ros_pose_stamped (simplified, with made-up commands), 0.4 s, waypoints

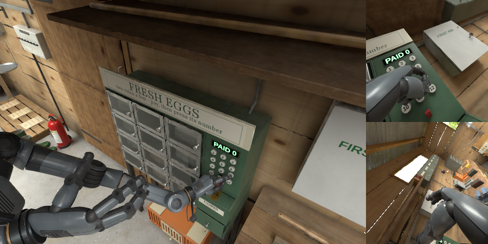R 513 -96 1622, 59 79 16, 81 -59 -7, 96, tips 17 -13 122, 29 106 123, 6 107 125, -18 107 121. L 838 187 1106, 77 29 -56, -53 -20 -83, 0, tips 35 -77 95, 29 -109 121, 6 -40 65, -13 -38 60. Camera 605 -357 1930, 10 77 -63, 99 -15 -2
right_pose: {position: {x: 0.5126, y: -0.0958, z: 1.6224}, orientation: {x: -0.591, y: -0.269, z: -0.667, w: 0.365}}
right_gripper: {position: 0.0960}
right_thumb: {thumb_x: 0.0168, thumb_y: -0.0127, thumb_z: 0.1219}
right_index: {index_x: 0.0291, index_y: 0.1059, index_z: 0.1235}
right_middle: {middle_x: 0.0056, middle_y: 0.1070, middle_z: 0.1246}
right_ring: {ring_x: -0.0180, ring_y: 0.1068, ring_z: 0.1211}
left_pose: {position: {x: 0.8381, y: 0.1866, z: 1.1060}, orientation: {x: -0.728, y: 0.502, z: -0.266, w: 0.384}}
left_gripper: {position: 0.0000}
left_thumb: {thumb_x: 0.0353, thumb_y: -0.0769, thumb_z: 0.0948}
left_index: {index_x: 0.0294, index_y: -0.1093, index_z: 0.1209}
left_middle: {middle_x: 0.0056, middle_y: -0.0400, middle_z: 0.0645}
left_ring: {ring_x: -0.0130, ring_y: -0.0376, ring_z: 0.0597}

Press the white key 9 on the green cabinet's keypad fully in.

right_pose: {position: {x: 0.5140, y: -0.0932, z: 1.6220}, orientation: {x: -0.592, y: -0.270, z: -0.666, w: 0.364}}
left_pose: {position: {x: 0.7730, y: 0.1632, z: 1.1049}, orientation: {x: -0.734, y: 0.499, z: -0.264, w: 0.379}}
left_thumb: {thumb_x: 0.0357, thumb_y: -0.0773, thumb_z: 0.0956}
left_index: {index_x: 0.0296, index_y: -0.1111, index_z: 0.1201}
left_middle: {middle_x: 0.0056, middle_y: -0.0402, middle_z: 0.0651}
left_ring: {ring_x: -0.0128, ring_y: -0.0372, ring_z: 0.0598}
